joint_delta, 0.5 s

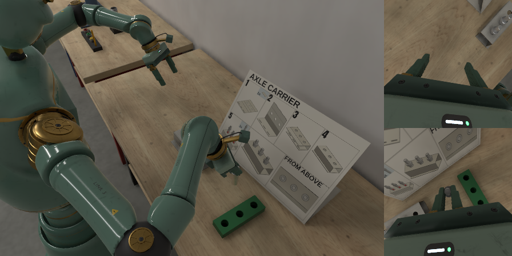R joints 75 85 -68 126 -149 90 40, 475 -423 139, 49 -20 -85, -36 -93 1, 15. L joints 101 37 -92 102 -111 71 -15, 546 72 153, 24 -41 -88, -87 -49 -1, 86. Torso joints 278. Base. Camera 116 -740 785, 39 58 -71, 82 -57 -2

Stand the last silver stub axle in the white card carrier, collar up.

R567414423633446556514485 L501500500501500501500500 B500500500
